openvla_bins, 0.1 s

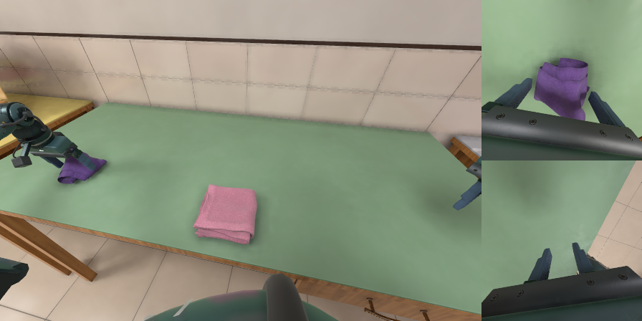R 457 103 358, 1 77 64, 35 60 -72, 41. L -554 15 622, 3 59 80, -99 -7 9, 110. Base. Camera 1274, 0 -76 -65

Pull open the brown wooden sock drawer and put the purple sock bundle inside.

128 128 128 128 128 128 95 128 131 132 128 128 128 255 128 128 128
